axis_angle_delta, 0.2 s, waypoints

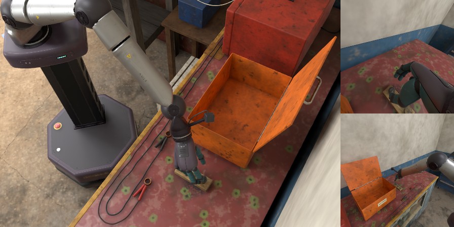R 624 482 113, 13 39 -91, 95 -32 0, 42, tips 15 18 124, 24 75 125, 6 75 125, -10 40 67, -22 39 60. Camera 1017 353 1137, -52 6 -85, 20 98 -5

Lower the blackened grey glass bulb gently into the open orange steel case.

position: 0.0 0.0 -1.0; gripper: 4.2; thumb: 0.0 0.0 0.0; index: 0.0 0.0 0.0; middle: 0.0 0.0 0.0; ring: 0.0 0.0 -0.1; little: 0.0 0.0 -0.1
